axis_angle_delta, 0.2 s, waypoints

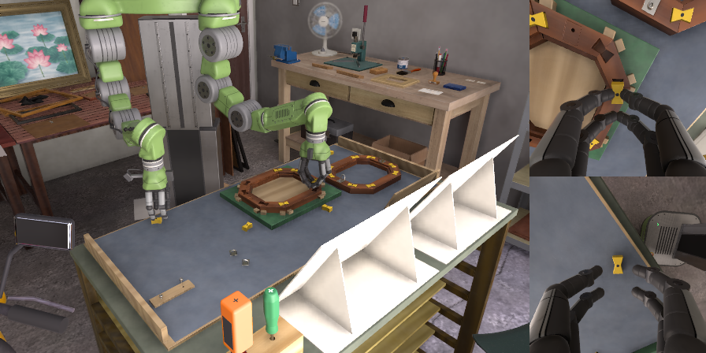R 458 31 933, 0 0 -100, -99 -10 0, 41, tips 19 -29 147, 18 29 147, -18 29 146, -18 -29 146. L 332 509 964, 0 0 -100, 44 90 0, 5, tips 19 10 146, 18 -12 146, -18 -7 145, -18 5 145. Base. Camera 1575 401 1633, -89 -4 -46, -3 100 -2

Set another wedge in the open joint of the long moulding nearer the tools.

right position: -0.1 0.0 0.1; rotation: -0.08 -0.11 -0.99 0.8; gripper: 4.1; thumb: 0.0 0.0 0.0; index: 0.0 0.0 0.0; middle: 0.0 0.0 0.0; ring: 0.0 0.0 0.0
left position: 0.0 0.0 -0.8; gripper: 0.0; thumb: 0.0 -1.0 -0.4; index: 0.0 1.5 -0.6; middle: 0.0 1.2 -0.5; ring: 0.0 -1.2 -0.6
base: 0.0 0.0 0.0
